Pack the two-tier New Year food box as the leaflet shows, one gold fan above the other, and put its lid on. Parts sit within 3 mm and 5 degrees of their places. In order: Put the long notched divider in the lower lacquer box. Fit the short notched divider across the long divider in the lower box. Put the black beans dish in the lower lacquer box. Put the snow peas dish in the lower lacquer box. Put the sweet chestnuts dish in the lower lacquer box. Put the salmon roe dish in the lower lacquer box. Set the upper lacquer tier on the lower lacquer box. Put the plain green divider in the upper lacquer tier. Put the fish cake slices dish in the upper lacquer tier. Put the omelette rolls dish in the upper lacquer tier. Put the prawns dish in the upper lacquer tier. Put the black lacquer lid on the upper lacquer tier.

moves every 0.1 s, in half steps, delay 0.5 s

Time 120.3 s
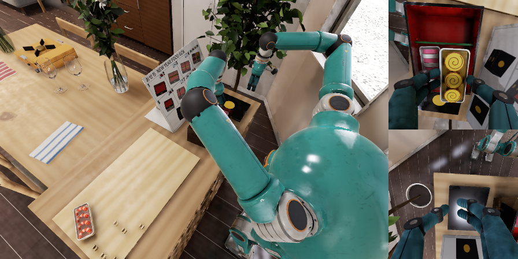C552 R578657441500600499456499410013t500484645i512515647m488515647e653601441 L523658405501600500410500543047t500533645i512468647m488468647e504587333

L498522500495500485500
L496528501496500489500
L500530502e499512506
L502530500
L500530498t500493498i500506499m500505499
L498520498t500498500i500502500m500502500
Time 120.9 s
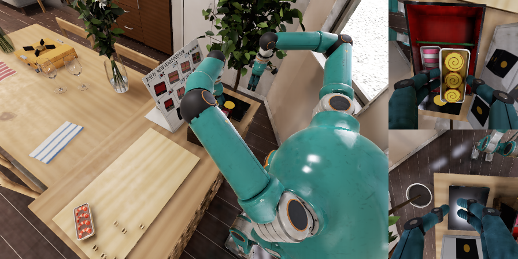C552 R578657441500600499456499410013t500484645i512515647m488515647e653601441 L523660405506600499410506543047t500533645i512468647m488468647e503590333

Lt500501500i500499500m500499500
Lt500502500i500498500m500498500
L500498502t500503500i500497500m500497500
hold
hold
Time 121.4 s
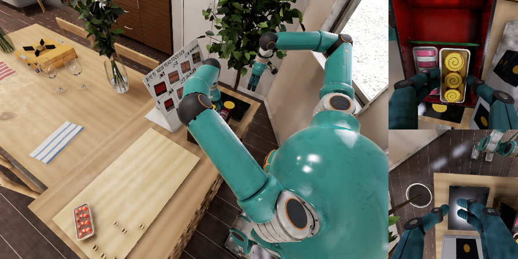C552 R578657441500600499456499410013t500484645i512515647m488515647e653601441 L523668405508600498410508543048t500533645i512468647m488468647e502594334

Lt500503500
L500500500500500502500
L500496500506500511500t500504500
L500494498512500523500
L503490496513500527500
L502490498511500525500t500503500
L502496498507500516500t500501500
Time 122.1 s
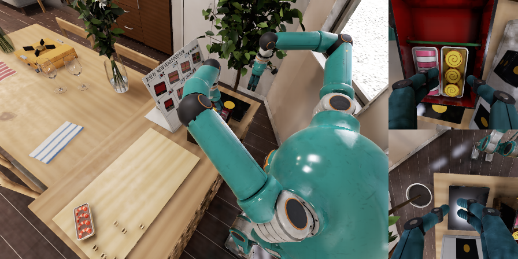C552 R578657441500600499456499410013t500484645i512515647m488515647e653601441 L523668405508600498410508543053t500535645i512465647m488465647e502593334

Lt500499500
L500500500t500498500
hold
L500500500
hold
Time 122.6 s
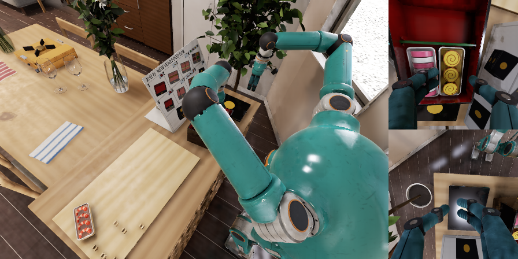C552 R578657441500600499456499410013t500484645i512515647m488515647e653601441 L523666405488599508411486543056t500538645i512465647m488465647e506585333

hold
L496502499504500509500
L492504500507500516500
L489502504504500511500
L484500507
L484500511
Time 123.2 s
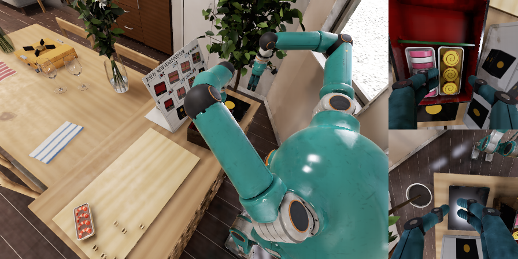C552 R578657441500600499456499410013t500484645i512515647m488515647e653601441 L523666405487599508411485543055t500537645i512465647m488465647e506585333

L486500509
hold
L498502502
hold
hold
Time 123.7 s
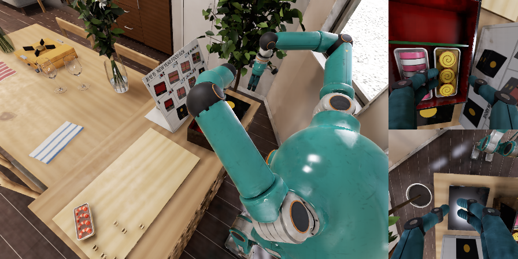C552 R578657441500600499456499410013t500484645i512515647m488515647e653601441 L520666406480597511412477542055t500537645i512464647m488464647e508584333

hold
Li500501499
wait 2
L502490500
L500478498t500501500i500499500
L492460488502502500500m500499500
L478452475500504498500t500503500i500496501m500496500
L451464449498508498500t500503500
L428484424497512495500t500504500i500496500m500496500e439482418
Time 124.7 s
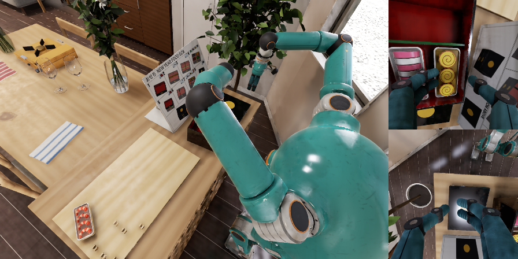C552 R578657441500600499456499410013t500484645i512515647m488515647e653601441 L519666406480597511412477542055t500537645i512465646m488464647e507584333

L416498412497514495500t500504500i500496500m500497500e434488403
L415508407497514495500t500504500i500496500m500496500e436500401
L413512407497514495500t500504500i500495500m500496500e441510400
L412512409495514495500t500503500m500496500e448516402
L412514409495514495500t500505500i500495500m500495500e457520401
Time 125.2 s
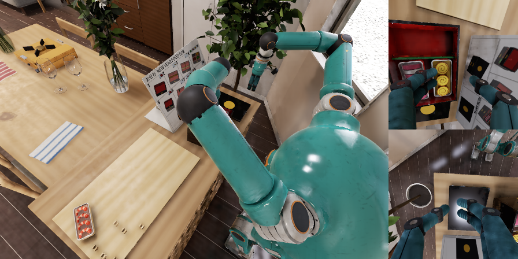C552 R578657441499600499456499410013t500484645i512515647m488515647e653601441 L509657396482598512415479548062t500540645i512461647m488461647e499578320

L412514409497514495500e466522403
L412512409496514497500t500505500i500495500m500495500
L414512409495514497500
L414514409495514497500t500505500i500495500m500494500
L414514409496514497500t500503500i500497500m500497500
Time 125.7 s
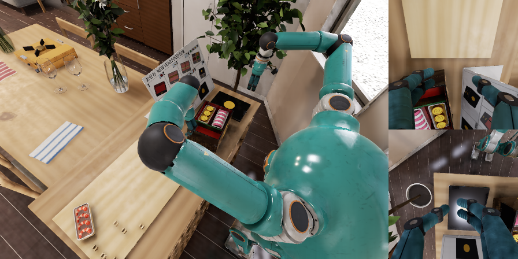C552 R578657441499600499456499410013t500484645i512515647m488515647e653601441 L485659370488599511421484559073t500546645i512455647m488455647e484581292

L412512409496514497500t500506500i500494500m500494500e498522430
L412512409495514497500t500503500i500497500m500497500e501518443
L412512411495516497500t500506500i500494500m500494500e502522451
L414514411495516497500t500503500i500497500m500497500e502522460
L414512411496514497500t500506500i500494500m500494500e502518468
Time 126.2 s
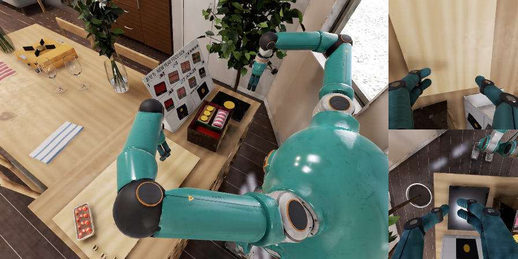C552 R578657441499600499456499410013t500484645i512515647m488515647e653601441 L461663344492599509430488570086t500552645i512449647m488449647e479589267

L412512409496514497500t500503500i500497500m500497500
L412512409495514497500t500506500i500494500m500494500
L412512411496514499500t500503500i500497500m500497500
L412516411496514499500t500505500i500494500m500494500
L417524414496512499500t500503500i500497500m500497500
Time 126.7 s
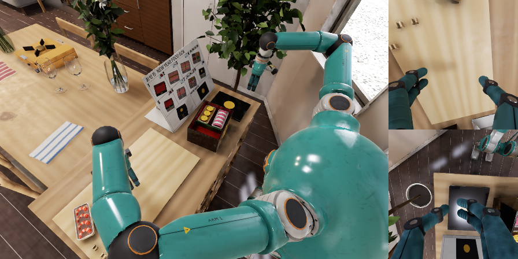C552 R578657441499600499456499410013t500484645i512515647m488515647e653601441 L437666319497600506440494579099t500559645i512442647m488442647e480594254

L436534434496512499500t500506500i500494500m500494500
L456540456496510501500
L476528477
hold
hold
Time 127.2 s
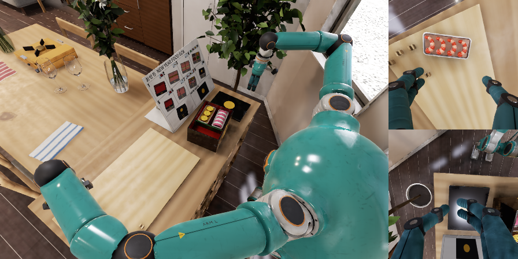C552 R578657441499600499456499410013t500484645i512515647m488515647e653601441 L414671293500600502450498587114t500566645i512435647m488435647e477601254

L502500502500500500500
L500500500
L500500500
hold
hold
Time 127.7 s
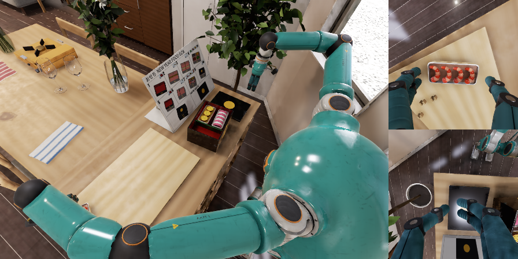C552 R578657441500600499456499410013t500484645i512515647m488515647e653601441 L408677287500600500454500589123t500570645i512431647m488431647e475605257

L502506500
L502516498e499496504
L500528498e499502506
L500532502
L500522500
hold
L500500500
Lt500495500i500503500m500503500
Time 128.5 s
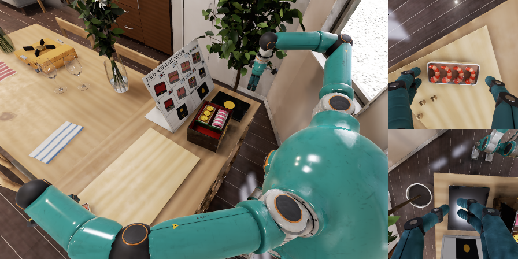C552 R578657441500600499456499410013t500484645i512515647m488515647e653601441 L408679287500600500454500589123t500571645i512431647m488431647e475605258

Lt500489500i500511500m500511500
Lt500497501i500501500m500501500
Lt500502500i500498499m500500499
Lt500500501i500501500m500501500
Lt500495501i500506501m500505501
Lt500490502i500509502m500507502
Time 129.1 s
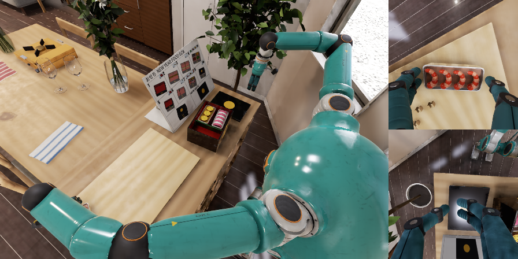C552 R578657441500600499456499410013t500484645i512515647m488515647e653601441 L408683287500600500454500589117t500567646i512433647m488433647e475606258

hold
Li500507501m500507501
Lt500492501
hold
Lm500506501
hold
L500498500
L500488500
L504476503
L523468519498494500500
L547466538498490500500
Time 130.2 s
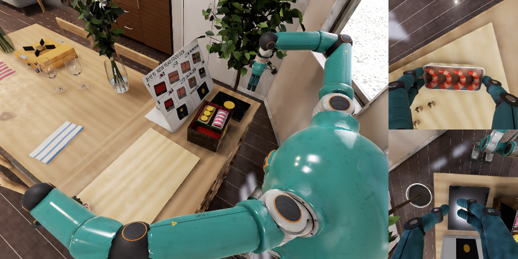C552 R578657441500600499456499410013t500484645i512515647m488515647e653601441 L408683287500600500454500589110t500564646i512437647m488437647e475606258

L574466560500488500500
L593470574500488500500
L600474579500486500500
L602476582500484498500e508474500
L602476582500484498500e504474513
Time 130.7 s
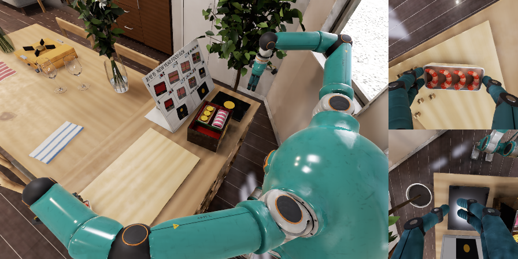C552 R578657441500600499456499410013t500484645i512515647m488515647e653601441 L413677292500600500450500587110t500564646i512437647m488437647e477602255

L602476582500482500500e502474523
L602478582500482498500
L600478581500484498500
L600476581500484498500
L602476582500482498500e500472561
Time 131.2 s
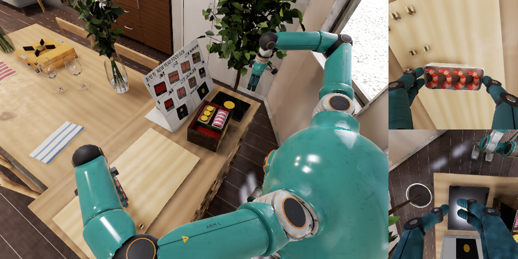C552 R578657441500600499455499410013t500484645i512515647m488515647e653601441 L440670313500600500439500579110t500564646i512437647m488437647e480595252

L600476581500482500500e504466570
L600476581500482500500e509466577
L598476581500484498500e514468582
L600476581500484498500e519468586
L599476583500482500500e526470593
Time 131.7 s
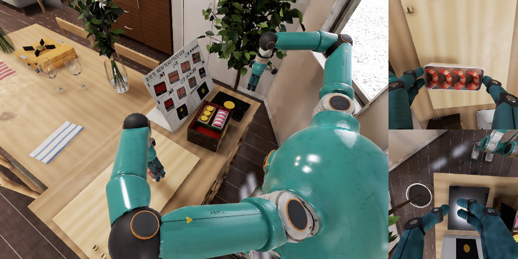C552 R578657441500600499456499410013t500484645i512515647m488515647e653601441 L468664336500600500427500568110t500564646i512437647m488437647e480588264

L599478583500484500500e534472595
L598482581500486500500e540476594
L596486579502486500500e545482591
L581506565502486498500e539492577
L556522546500488498500
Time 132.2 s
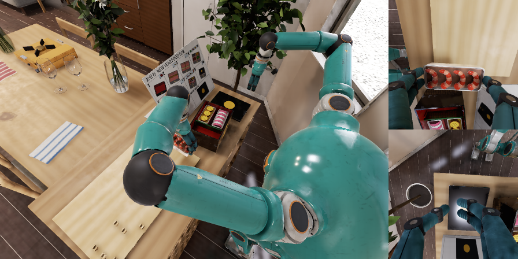C552 R578657441500600499456499410013t500484645i512515647m488515647e653601441 L495657360500600500417500555110t500564646i512437647m488437647e484579288

L528518522
hold
L500498500502500500500
hold
hold
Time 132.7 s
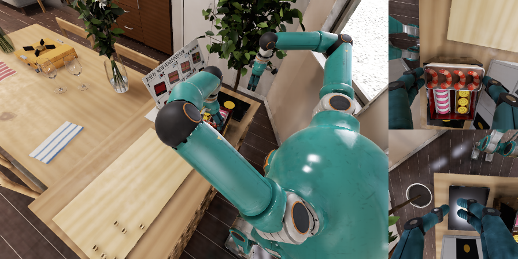C552 R578657441499600499455499410013t500484645i512515647m488515647e653601441 L518657378500600500410500544110t500564646i512437647m488437647e494575311

L498500500
hold
hold
hold
L500504500496500489500
L498510500492500478500
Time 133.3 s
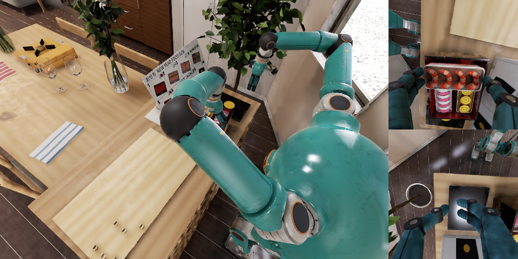C552 R578657441500600499456499410013t500484645i512515647m488515647e653601441 L519658379500600500410500544110t500564646i512437647m488437647e495576312

L496512501491500474500
L498512502491500474500
L500520500493498482500
L500528500
L500532500
L500530500
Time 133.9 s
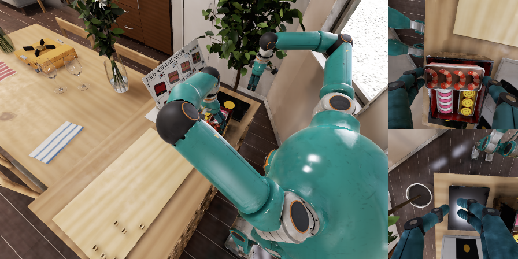C552 R578657441500600499456499410013t500484645i512515647m488515647e653601441 L519660379513599496411514543110t500564646i512437647m488437647e491581312

L500518498
L502506498t500493502i500504501m500504501
L502500498t500498500i500501500m500501500
L502498498502500502500t500501500i500499500m500499500
L502498498501500504500t500502500i500498500m500498500
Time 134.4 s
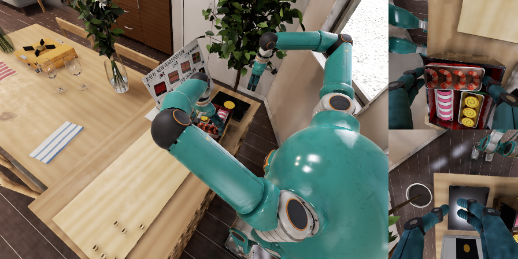C552 R578657441500600499456499410013t500484645i512515647m488515647e653601441 L519667379521598493412522542110t500564646i512437647m488437647e489587314

L502496498503500505500t500500501i500499500m500499500
L502492498506500511500t500503500i500497500m500498500
L498486500509500518500t500501500i500499500m500499500
L493484503511500525500t500501499
L489484506511500525500
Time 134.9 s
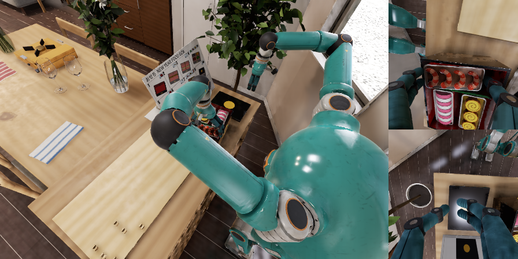C552 R578657441500600499456499410013t500484645i512515647m488515647e653601441 L520668379520598494412520542112t500566646i512436647m488436647e489587314

L491488504507500516500
hold
hold
hold
hold
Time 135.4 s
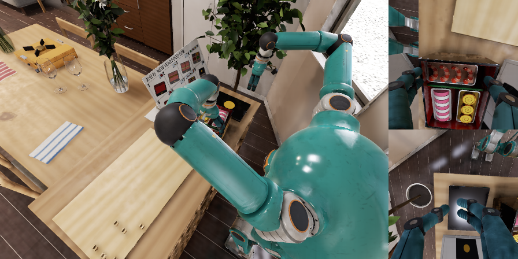C552 R578657441500600499456499410013t500484645i512515647m488515647e653601441 L518665380502600502410501543115t500566646i512434647m488434647e493579312

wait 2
L495504503503500507500
L493508505503500515500
L498510502505500517500e522480511
L502508500507500516500
L496506501
L486504507
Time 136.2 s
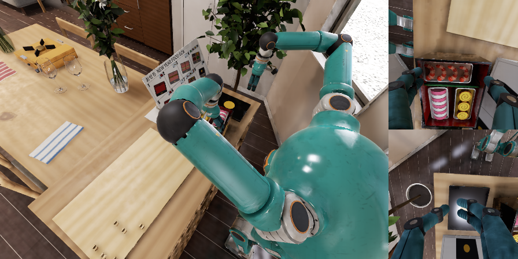C552 R578657441500600499456499410013t500484645i512515647m488515647e653601441 L517664380498600504410497543116t500568646i512434647m488434647e493578312

L482504511i500501500m500501500
L484504509
L489504506i500503501m500503500
Li500504501m500504501
Li500505501m500505501
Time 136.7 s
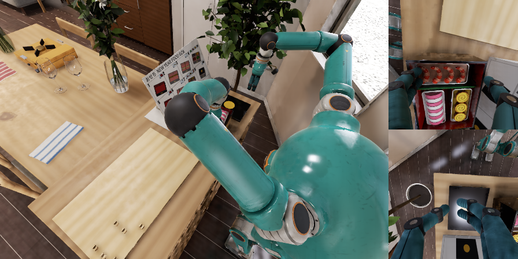C552 R578657441499600499456499410013t500484645i512515647m488515647e653601441 L516666381488599507411486543118t500568646i512432646m488432646e497575314

hold
Li500506501m500505501
Li500506502m500505502
Lm500505502
Lm500505502
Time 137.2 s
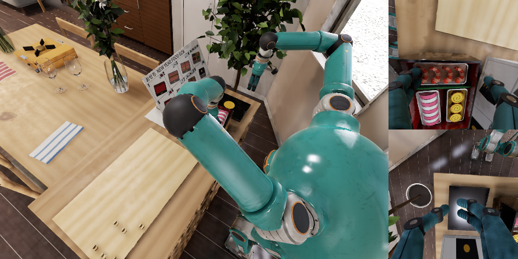C552 R578657441499600499456499410013t500484645i512515647m488515647e653601441 L514666382489599507411487543119t500568645i512431646m488431646e496576314

hold
Li500506502m500505501
Rt500498500i500502500m500502500 L498502502m500506501
R498496502 L498494500
R496492501500502500500t500496500i500504500m500504500 L498482498
L490468488500500500500m500501501
R496500499t500496500i500504500m500504500 L477462473498500498500i500498499m500497500
R494502501t500496500i500504500m500504500 L456472454497500495500i500496499m500496499
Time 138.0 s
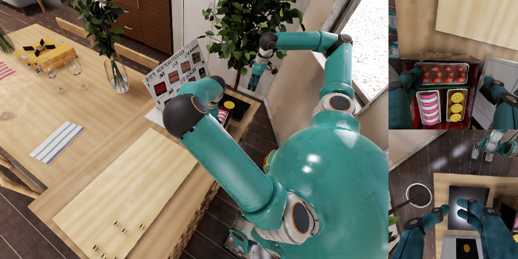C552 R578657441499600499456499410014t500484645i512515647m488515647e653601441 L514665382489599507411487543116t500568645i512434647m488434646e496576314

R494504501500502500500t500496500i500504500m500504500 L441484439497500493500
R494504501t500496500i500505500m500504500 L434494432497500493500e465504420
R494506501t500496500i500504500m500504500 L434498432497500495500
R494508501t500495500i500505500m500505500 L436500432497500495500
R492508500500502500500 L436502432497500495500
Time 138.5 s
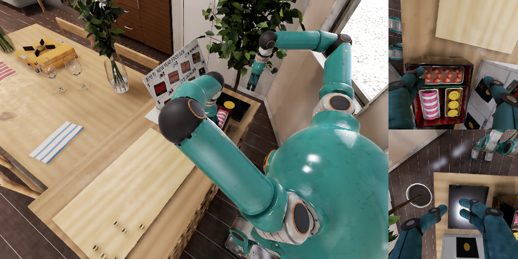C552 R577656442499600499455499411025t500479645i512520647m488520647e652601441 L508658376490599506410488543114t500568646i512437647m488436647e493574306

R490508498t500495500i500505500m500505500 L434502432497500495500
R490510498i500504500m500504500 L436502434497500495500e478532426
R490512500t500495500i500505500m500505500 L442502441497500493500
R487512502500502500500i500504500 L452504454495500493500
R487514502t500495500i500505500m500505500 L475502474
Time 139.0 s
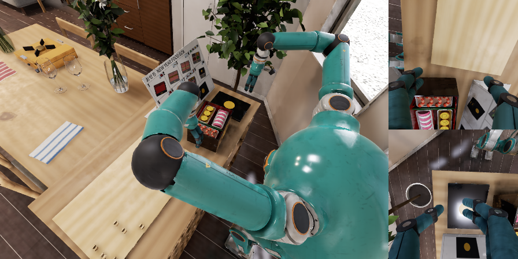C552 R575658442499600499453499412038t500472645i512527647m488527647e650601442 L491657357495600504410494543116t500568646i512435647m488434646e484577283

R487514502
R487516502500502500500t500495500i500506500m500506500 L500500500
R485516501i500504500m500504500
R484518499t500494500i500506500m500506500
R484518501t500496500i500504500m500504500
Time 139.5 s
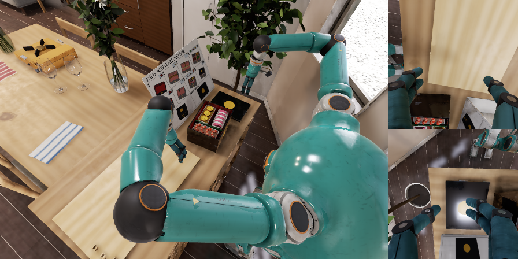C552 R572661442500600499452499412050t500466645i512533647m488533647e647602443 L477658343501600502410500543116t500568646i512435647m488434646e481584269

R484518501502502500500t500494500i500506500m500506500
R484518501t500496500i500504500m500504500
R484520501t500495500i500505500m500505500
R484520501
R486518499500502500500t500495500i500506500m500506500
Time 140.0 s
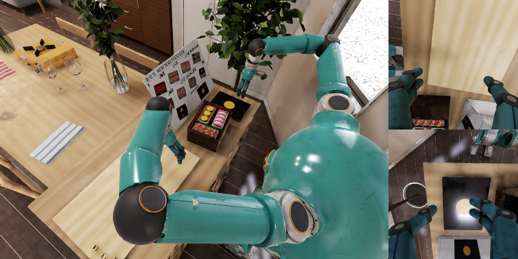C552 R568666442500600499452499412064t500459645i512540647m488540647e642604444 L477658343500600501410500543116t500568646i512435647m488434646e481584269

R486516499i500504500m500504500
R487516502t500494500i500506500m500506500
R487516502t500496501i500503500m500503500
R488516500500502500500t500494500i500505500m500506500
R490514500t500497500m500503500
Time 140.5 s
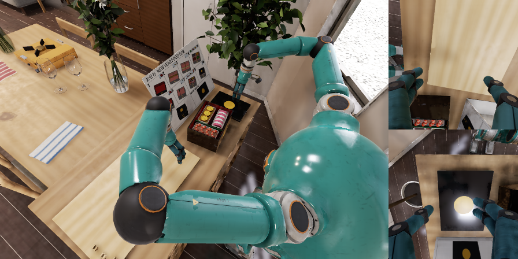C552 R563671442500600500450500413077t500452645i512547647m488546647e637606446 L477658343500600501410500543116t500568646i512435647m488434646e481583269

R490512500t500495500i500506500m500506500
R490512500t500498500i500503500m500503500
R492512500500502500500t500495500i500506500m500506500
R492512500t500497500i500503500m500503500
R492512500t500494500i500506500m500506500
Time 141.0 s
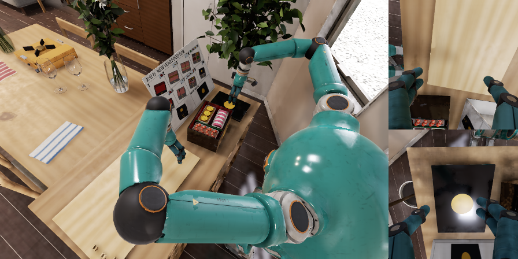C552 R560675442500600500449500414091t500445646i512553647m488554647e634608446 L477658343500600501410500543116t500568646i512435647m488434646e481583269

R494510501t500496500i500503500m500503500
R494510501500502502500t500494499i500506499m500506499
R494508499t500497499i500503499m500503499
R496508499t500494500i500506500m500506500
R498508502t500498500i500503500m500502500
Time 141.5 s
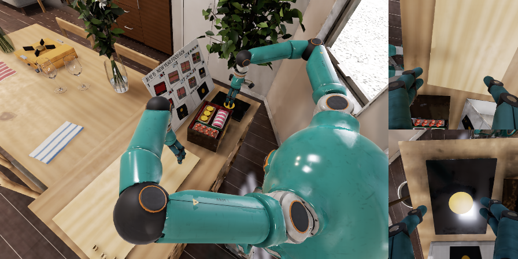C552 R557679442500600500449500414104t500439646i512560647m488560647e631610447 L477658343500600501410500543116t500568646i512435647m488434646e481583269

R498506502t500494500i500506500m500506500
R498506500t500498500i500502500m500502500
R498506500t500494500i500506500m500506500
R498506500i500504500
hold
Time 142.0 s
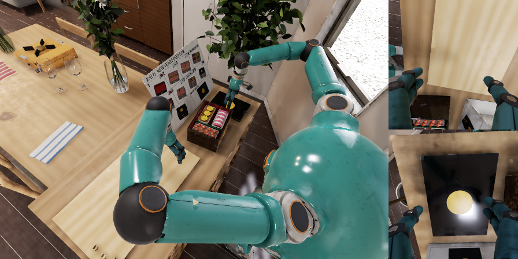C552 R556681442499600500448499415118t500432645i512567647m488567647e630611447 L477658343500600501410500543116t500568646i512435647m488434646e481583269

hold
hold
hold
Rt500496498i500504498m500504498
Rt500486492i500514493m500514493
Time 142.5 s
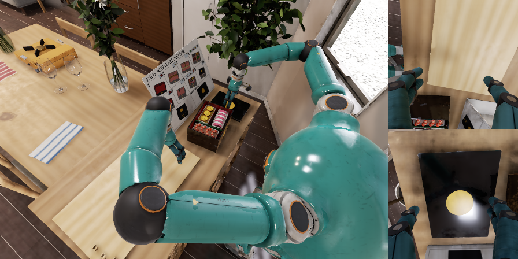C552 R556682442499600500448500415126t500425645i512574646m488574647e629612447 L477658343500600501410500543116t500568646i512435647m488434646e481584269

Rt500478485i500523486m500523486
Rt500478483i500523484m500523484
hold
hold
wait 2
R498502498500502500500i500499500m500499500
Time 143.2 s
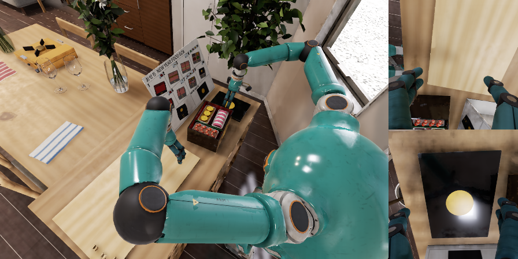C552 R556682442499600500448500415126t500405632i512595635m488594635e629612447 L477658343500600501410500543116t500568646i512435647m488434646e481584269

R497502493t500503502i500498502m500498502
R496502491t500503503i500497502m500497502e490496498
R495500493t500505504i500494503m500494503e492492498
R495500493500502500500t500505504i500495502m500495502
R497502493t500506505i500495503m500495503
R497500495i500496503m500496503
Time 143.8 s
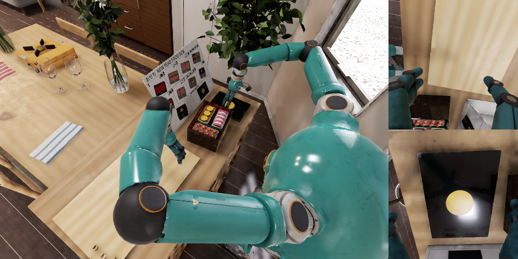C552 R555683442499600500447500415126t500398626i512599631m488599631e629612447 L477658343500600501410500543116t500568646i512435647m488434646e481584269

R497502495t500504504i500496503m500496503
R497514495t500501500i500499500m500499500
R498526498t500505503i500496502m500496502
R500532500t500503502i500498501m500498501
R500530500t500506504i500495503m500495503
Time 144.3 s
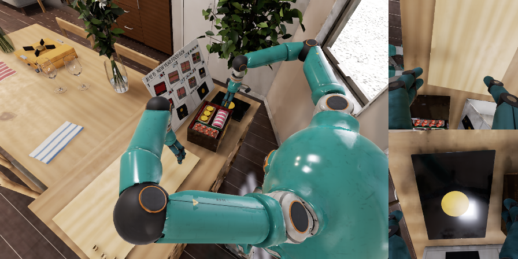C552 R554683440499600500446500416126t500405632i512593634m488593634e627611447 L477658343500600501410500543116t500568646i512435647m488434646e481584269

R500518500t500509505i500493504m500493504
Rt500510505i500492504m500492504
Rt500496498i500503498m500503498
Ri500505498m500505498
Rt500499500i500501500m500501500
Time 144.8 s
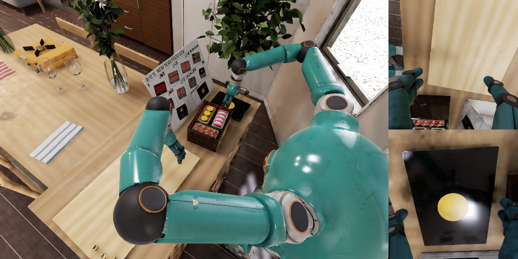C552 R554688439500600500446500416126t500411636i512588637m488588637e626614448 L477658343500600501410500543116t500568646i512435647m488434646e481584269

Rt500507504i500494503m500494503
Rt500502502i500498502m500498502
Rt500507505i500492506m500492506
Rt500499499i500503499m500503499
Rt500503501i500499500m500499500
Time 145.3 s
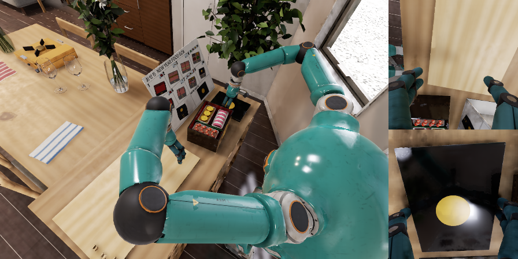C552 R554690439500600500446500416126t500412637i512587638m488587638e626614448 L477658343500600501410500543116t500568646i512435647m488434646e481584269

Rt500508503i500495501m500495501
Rt500511505i500492503m500492503
Rt500511506i500492504m500492504
Rt500511505
Ri500492504m500492504
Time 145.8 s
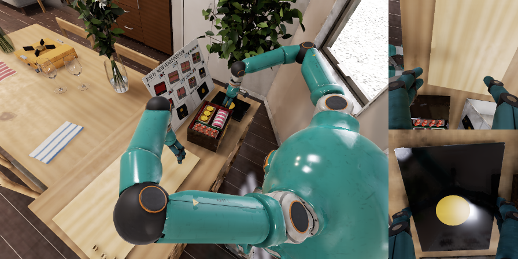C552 R554690439500600500446500416126t500416640i512583641m488583641e626614448 L477658343500600501410500543116t500568646i512435647m488434646e481584269

Rt500512505i500491504m500491504
R500500500
R500490500
R500476500
R500450500
R500424500
R493398494
R487384485500504500500e489456492
R477398471500514498500e475462493
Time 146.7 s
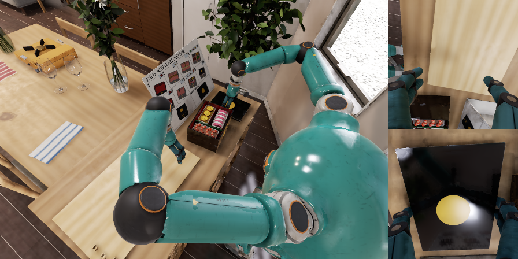C552 R554687439500600500446500416126t500418641i512582642m488582642e627613447 L477658343500600501410500543116t500568646i512435647m488434646e481584269

R470424457500526498500e463468492
R468454455500544500500
R468474455500558500500
R467488451500562500500
R464496446500562500500
